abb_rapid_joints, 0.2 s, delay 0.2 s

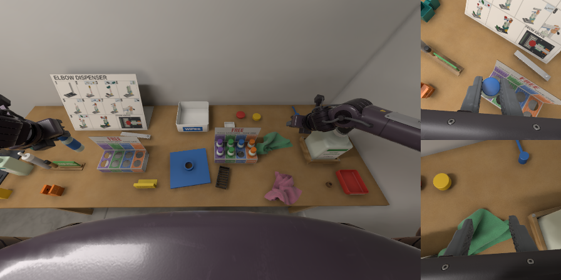R joints 87 73 -110 100 -37 -22 -62, 565 -395 161, 55 -8 -83, -16 -99 -1, 50. L joints 88 108 -86 124 -66 -22 -49, 412 508 295, 49 28 -82, 49 -87 0, 24. Torso joints 824. Base. Head 0 57. Camera 123 0 721, 54 0 -84, 0 -100 0
T_ROB_R: MoveAbsJ [86.6,73.0,-109.9,99.9,-37.3,-22.5,-61.9], vmax, fine, tool0;
T_ROB_R: g_MoveTo 50.3;
T_ROB_L: MoveAbsJ [88.4,108.3,-86.5,124.2,-65.7,-22.4,-49.4], vmax, fine, tool0;
T_ROB_L: g_MoveTo 23.7;
Set_torso [823.9];
Set_base [0.0,0.0,0.0];
Set_head [0.0,57.4];

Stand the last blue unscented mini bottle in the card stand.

T_ROB_R: MoveAbsJ [88.3,69.2,-110.6,92.4,-39.5,-19.5,-60.3], vmax, fine, tool0;
T_ROB_L: MoveAbsJ [88.1,96.5,-85.3,129.9,-70.3,-25.4,-40.8], vmax, fine, tool0;
T_ROB_L: g_MoveTo 18.8;
Set_base [0.0,0.1,0.0];
